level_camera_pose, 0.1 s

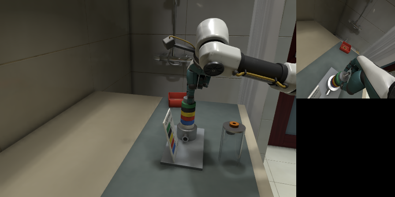R 129 247 641, -12 99 2, 15 0 99, 17, tips 14 24 124, 16 69 125, 7 45 62, -10 42 56, -22 41 51. Base. Camera 410, 0 37 93, 100 1 0
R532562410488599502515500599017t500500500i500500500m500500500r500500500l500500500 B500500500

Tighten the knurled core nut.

R532562410489599505540500592002t502511497i500490498
